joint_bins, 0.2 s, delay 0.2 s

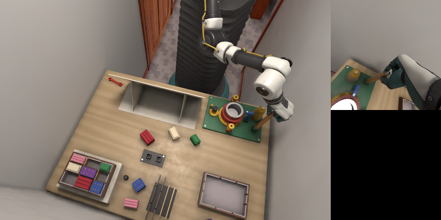R joints 31 27 82 42 -81 -26, 566 -370 210, 0 0 -100, 91 42 0, 1, tips 16 35 124, 17 58 125, 7 45 63, -10 43 56, -22 42 51. Torso joints 448. Base. Camera 499 -924 953, -32 31 -90, 70 71 -1

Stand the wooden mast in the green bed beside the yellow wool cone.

128 128 127 128 129 127 0 127 116 133 127 139 134 128 128 128 128 128 128 128 128 128 128 128 128 128
